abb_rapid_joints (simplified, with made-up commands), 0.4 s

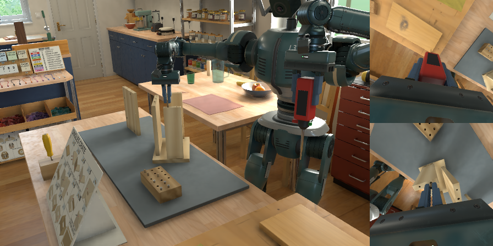R joints 89 83 -80 119 -86 98 2, 361 -373 306, 0 0 -100, 57 -82 0, 6. L joints 123 46 -102 87 -75 99 38, 504 269 459, 14 4 -99, -4 -100 -4, 42. Torso joints 473. Base. Camera 1319 598 737, -69 -63 -37, -66 75 -5
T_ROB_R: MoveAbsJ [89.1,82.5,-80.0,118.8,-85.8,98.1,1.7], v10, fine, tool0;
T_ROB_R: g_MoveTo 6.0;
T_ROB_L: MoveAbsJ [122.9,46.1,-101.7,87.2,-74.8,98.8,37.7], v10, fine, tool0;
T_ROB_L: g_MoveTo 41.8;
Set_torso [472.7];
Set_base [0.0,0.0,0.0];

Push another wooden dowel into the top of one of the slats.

T_ROB_R: MoveAbsJ [89.9,83.7,-79.0,119.3,-84.8,99.8,1.2], v40, fine, tool0;
T_ROB_R: g_MoveTo 0.0;
T_ROB_L: MoveAbsJ [123.1,46.0,-101.6,87.2,-74.7,98.9,37.7], v10, fine, tool0;
T_ROB_L: g_MoveTo 31.9;
Set_base [-0.1,0.0,0.0];
